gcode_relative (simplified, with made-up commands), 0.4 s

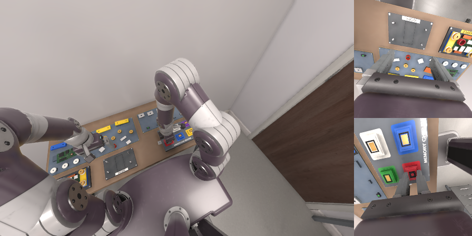R 291 -107 55, 0 0 -100, -100 0 0, 22. L 332 219 164, 0 0 -100, 0 100 0, 94. Base. Camera 5 -30 743, 49 -24 -84, -43 -90 0

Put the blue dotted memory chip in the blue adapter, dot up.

T1 G91 G1 X32.9 Y-18.0 Z16.7 A0.0 B0.1 C1.2 S24.7
